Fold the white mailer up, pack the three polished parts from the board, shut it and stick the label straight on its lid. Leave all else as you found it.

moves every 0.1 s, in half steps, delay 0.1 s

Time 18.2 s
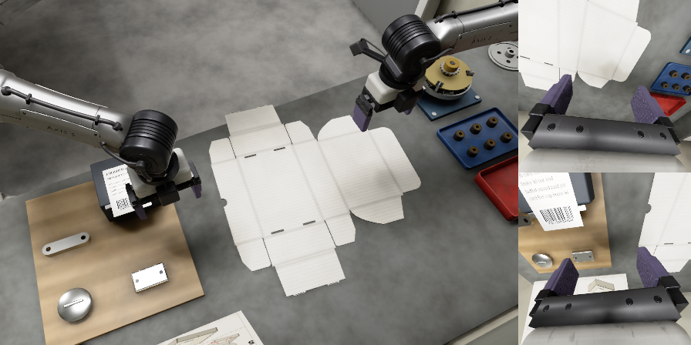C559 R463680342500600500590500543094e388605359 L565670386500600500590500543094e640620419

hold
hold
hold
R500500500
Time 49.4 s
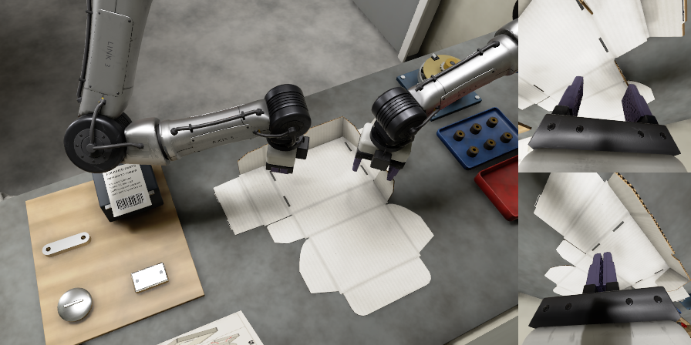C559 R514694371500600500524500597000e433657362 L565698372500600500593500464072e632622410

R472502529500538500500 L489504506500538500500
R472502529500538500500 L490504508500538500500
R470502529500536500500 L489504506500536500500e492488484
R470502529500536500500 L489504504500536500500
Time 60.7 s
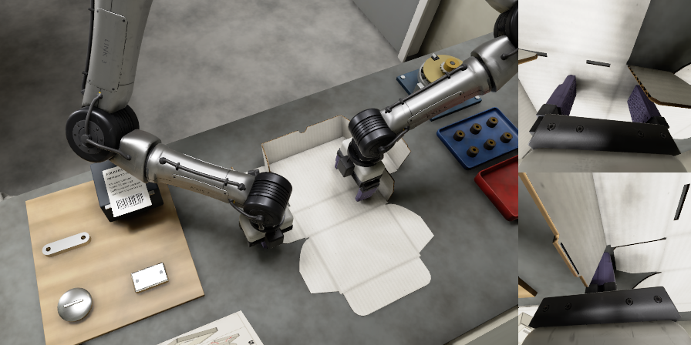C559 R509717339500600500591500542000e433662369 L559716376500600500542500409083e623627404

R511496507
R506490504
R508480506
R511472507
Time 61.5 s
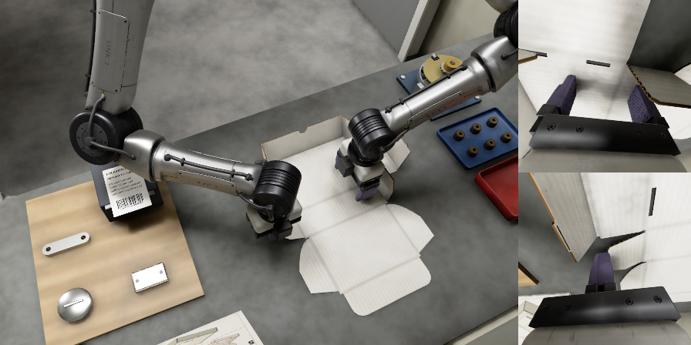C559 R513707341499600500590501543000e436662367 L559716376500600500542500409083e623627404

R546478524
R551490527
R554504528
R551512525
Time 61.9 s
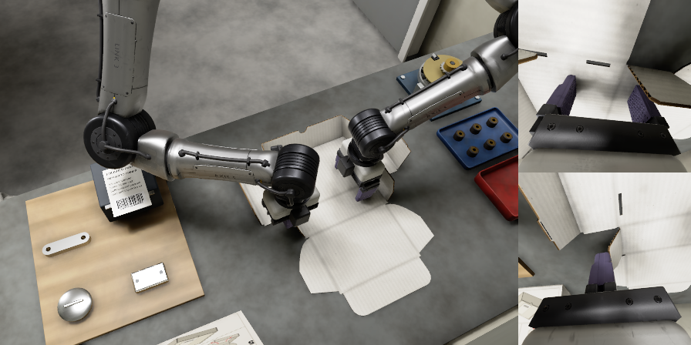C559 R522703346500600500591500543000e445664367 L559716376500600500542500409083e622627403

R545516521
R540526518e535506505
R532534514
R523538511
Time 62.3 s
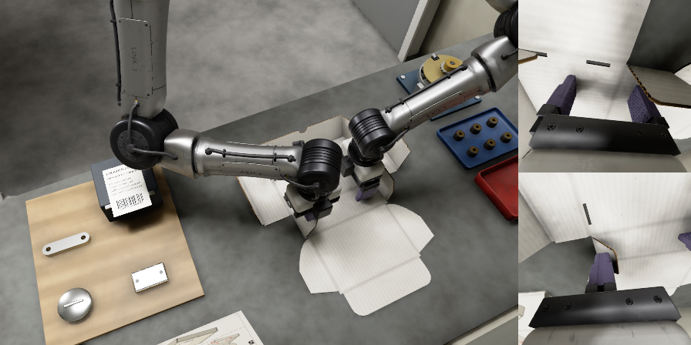C559 R532707350500600500591500542000e453666368 L559716376500600500542500409083e622627403

R516538509
R506528504
R493496498
R482464491
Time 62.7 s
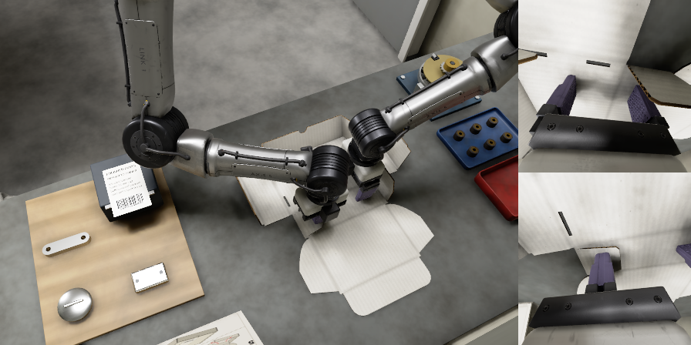C559 R535714352500600500591500542000e455667370 L559716376500600500542500409083e622627403

R477448489
R475444489
R473440490
R474440492
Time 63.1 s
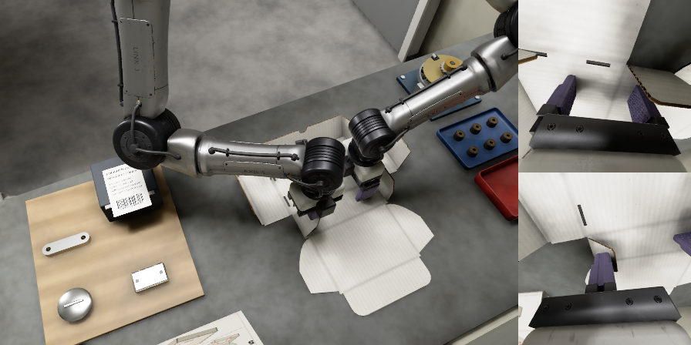C559 R531702350500600500591500542000e450665367 L559716376500600500542500409083e622627403

R482462496
hold
hold
hold
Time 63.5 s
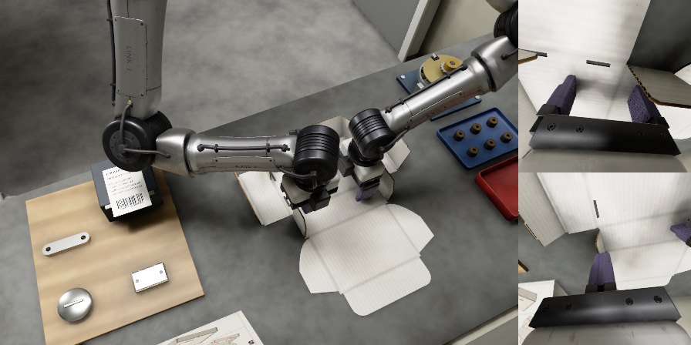C559 R528696349500600500591500542000e449664366 L559716376500600500542500409083e622627403

hold
hold
hold
hold
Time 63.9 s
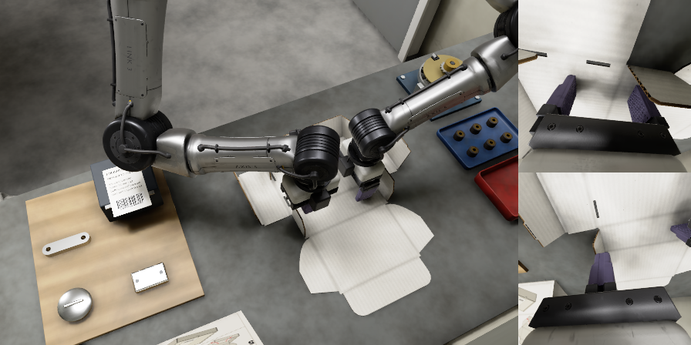C559 R528696349500600500591500542000e449664366 L559716376500600500542500409083e622627403

hold
R497502497515498507530e511490483
R496504493530498513500e518476460
R497502491535500516500e521466449
R493500492534500518500e521464451 L501514502500500500483
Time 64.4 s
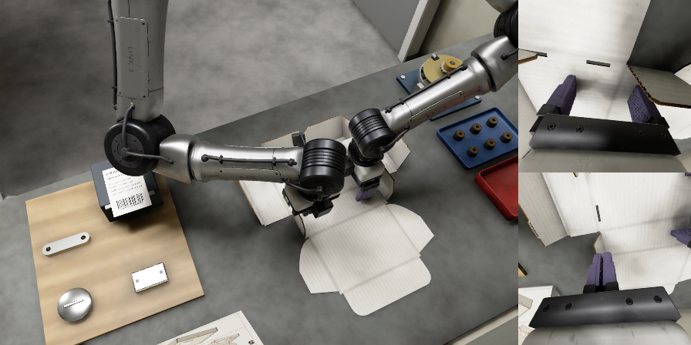C559 R527696348492598518590500543011e452659359 L559716376500600500542500409083e622627403

R494500494533500516500e522464452 L499494503
R496500493535502516500e521464457 L498468505500498500500
R496502495535502516500e527464461 L496448508
R499506496535500516500e531464466 L499440511
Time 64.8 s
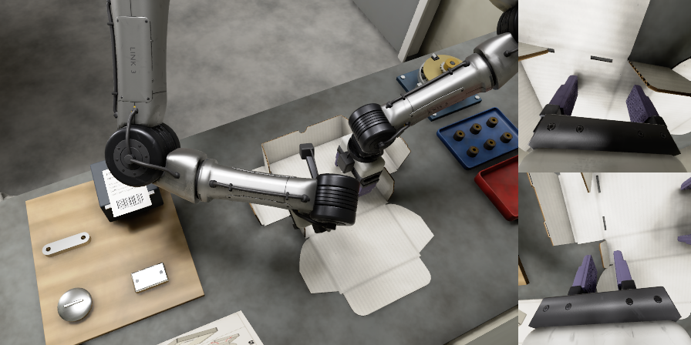C559 R526697347480588542591500543030e457651349 L559710377500600500542500409070e625624403

R499510498535500516500e535468471 L494434527
R498514501535500516500e540474476 L491430549
R499516503533500516500e544478481 L497446571
R499516503533500516500e551480487 L502466586
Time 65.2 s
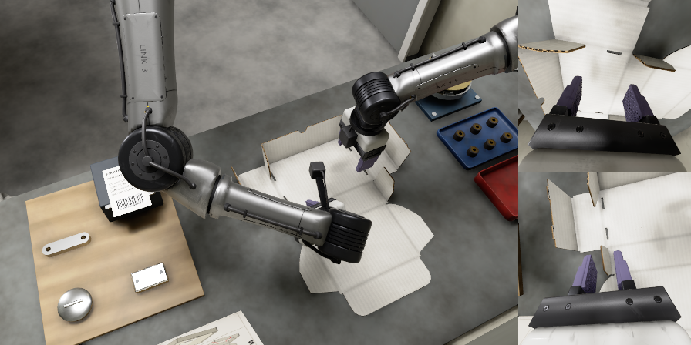C559 R526699346470571564590500543030e465645344 L557696387500600499542500409066e630617405

R501518502535500516500e559482493 L504484594
R501522502535500516500e566488501 L506496591
R499532504530498515500e574498513 L504502556
R496544508528498514500e588506529 L502502518
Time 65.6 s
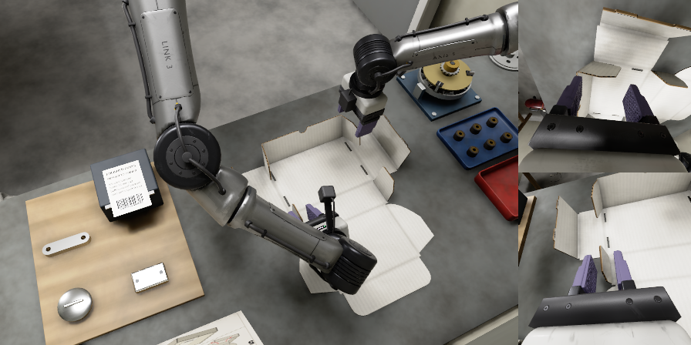C559 R526706347462545580590500543030e480643344 L558694404500600500542500409066e635620412

R497534503520500510500e574506530
R500514500e535504516
R497504499e506502504
R496502499498500501470e498500501
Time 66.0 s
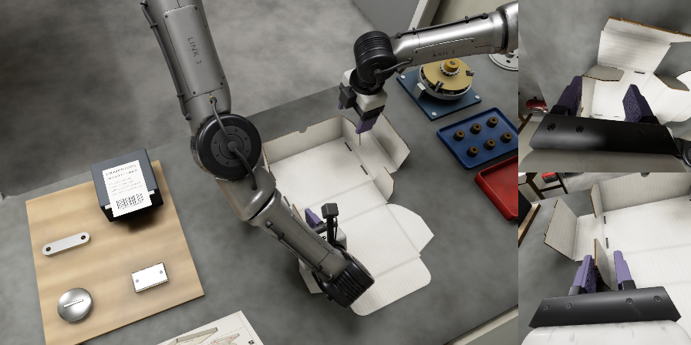C559 R526709348461539583590500543030e490644348 L558694404500600500542500409066e635620412

hold
hold
hold
hold
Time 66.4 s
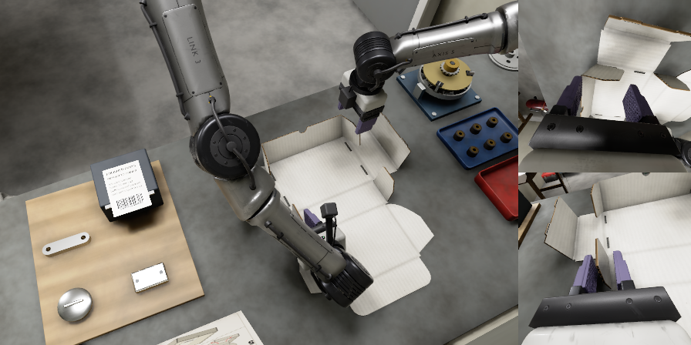C559 R525709348460539583590500543020e489644348 L558694404500600500542500409066e635620412

hold
hold
hold
hold
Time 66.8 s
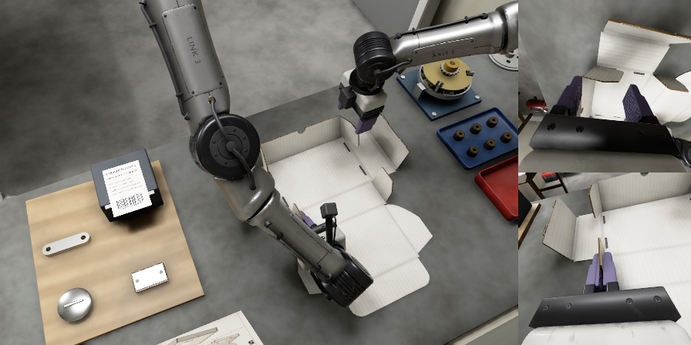C559 R525709348461539583590500543002e489644348 L558694404500600500542500409066e635620412

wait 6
L497500499
hold
hold
R500500500497500499500
R499498504485500494500
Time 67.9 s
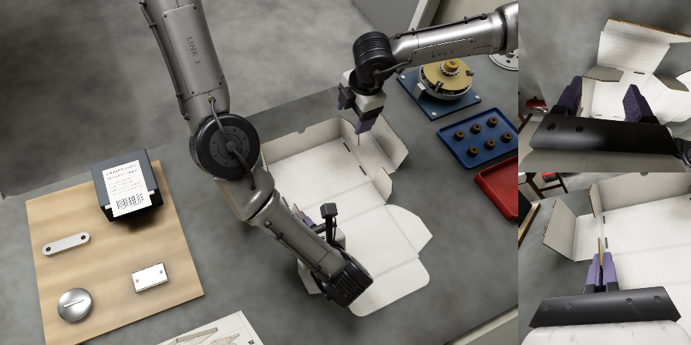C559 R525709348461539583590500543002e489644348 L558694404500600500542500409066e634620412

R496496508473500488500
R495494510467500484500
R493494511466500482500
R494496513466500482500
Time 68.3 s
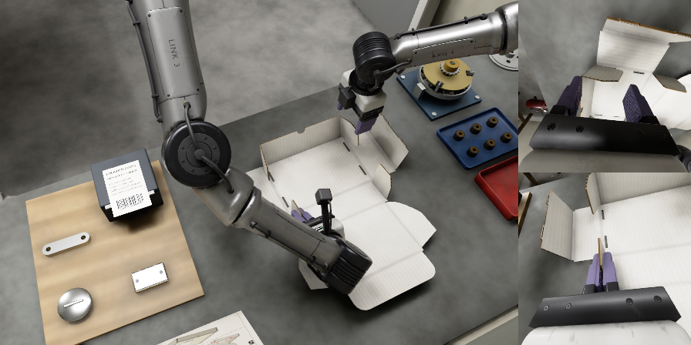C559 R524707350466561571590500543002e472641341 L558694404500600500542500409066e634620412

R496496512465500484500
R496498512465500484500e447480482
R496500512466500482500
R493500511466500482500
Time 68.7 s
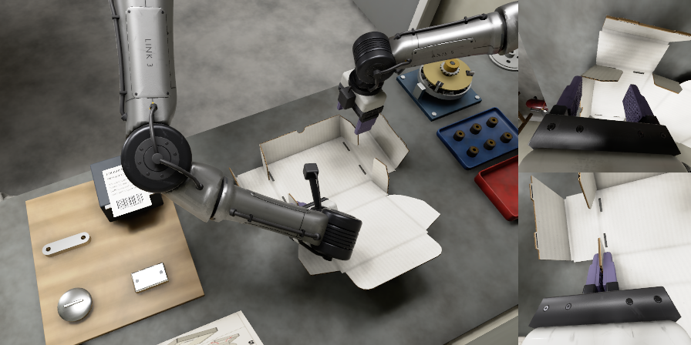C559 R524707352473579555590500543002e460637338 L558694404500600500542500409066e635620412

R494500513465502484500
R494502513465502484500
R496504512465500484500
R496504512465500484500
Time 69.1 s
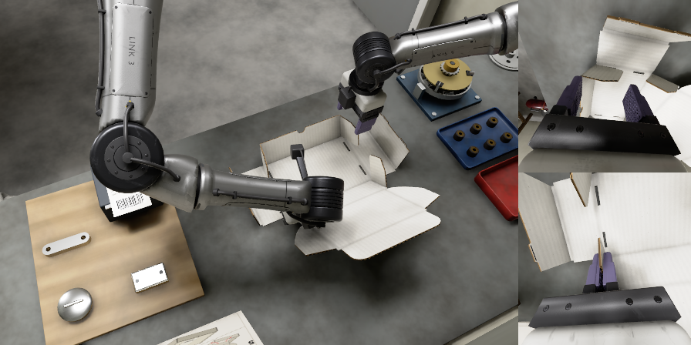C559 R522706355486594530591500542002e452636337 L558694404500600500542500409066e635620412

R494506513467500484500 L502502499
R493508511467500484500 L502512499
R493508511465500484500 L501522497
R494510513465500484500 L502524495
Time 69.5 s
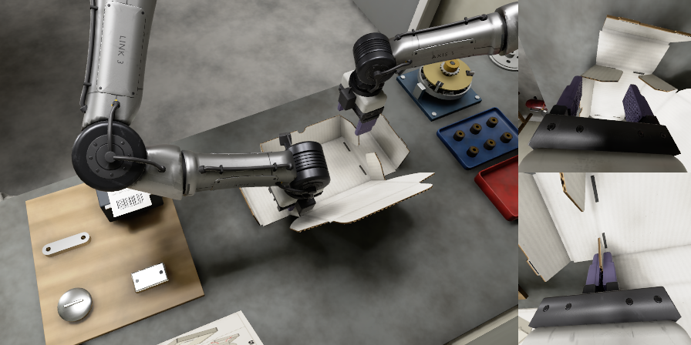C559 R521707357498600505591500542002e446636338 L558697403500600500542500409066e634621412

R494510513467498484500 L505520490
R495512510467500484500 L509512482
R495512510465500484500e489518517 L512508475
R495514510468500486500 L514506472500498500500
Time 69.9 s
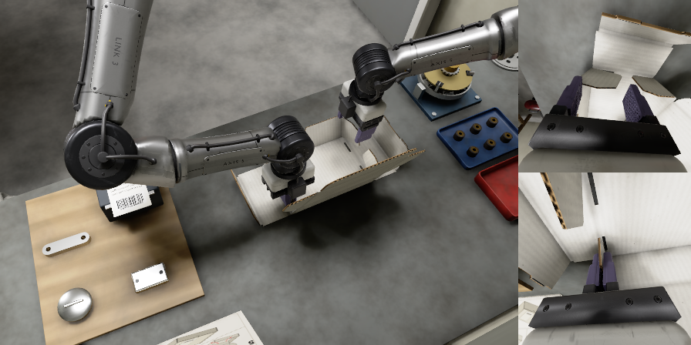C559 R520709360511597478590500543002e442640342 L560700400500600500542500409066e634621412

R496514508470500487500 L515506470
R498514505482500491500 L514508472
R499514503 L511510477
L507510485
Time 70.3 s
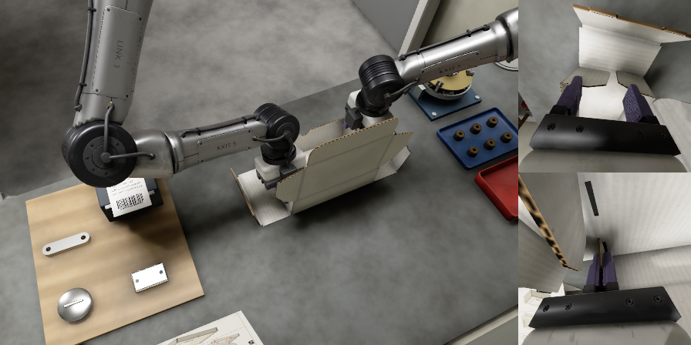C559 R519710361517592464590500543002e441643345 L563701394500600500543500410066e634620412

L506510492
L503516497
L500522500
L501524502
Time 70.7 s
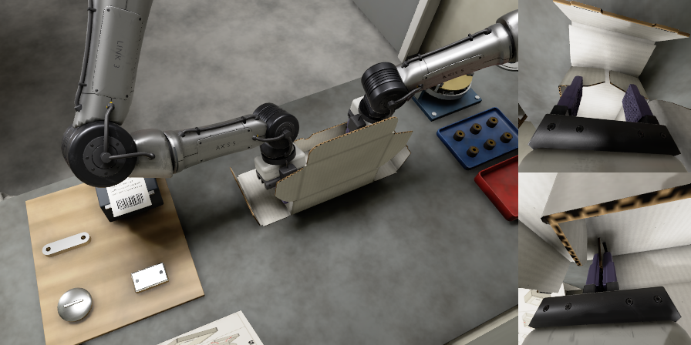C559 R519710361518592464591499542002e440643345 L564702392500600500543500410063e634620412

hold
hold
R498510501503500503528
R498506501
hold
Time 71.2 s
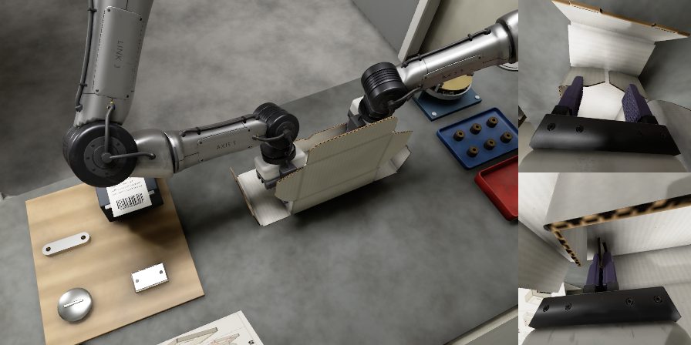C559 R519710361517592464591500542002e441643345 L564702392500600500543500410063e634620412

R497498503503498501500
R491464516
R481428525503500503537e489476485
R457424523513500506500e468462481
